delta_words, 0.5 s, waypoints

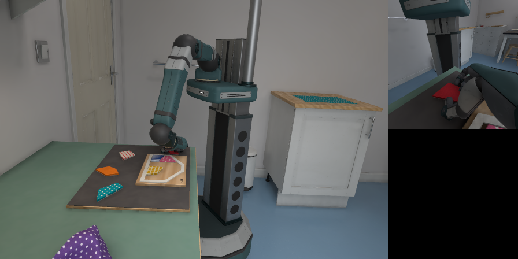R -74 423 1047, -34 72 61, 88 1 47, 23, tips 17 20 107, 17 71 108, 6 44 69. Base. Camera 434, 1 29 96, 100 -5 0

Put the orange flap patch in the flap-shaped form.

R left 10 down 4 near 2 tipnear 13 ccw 9 tipright 9 close 16t501515495i502486494m501500495 B500500500
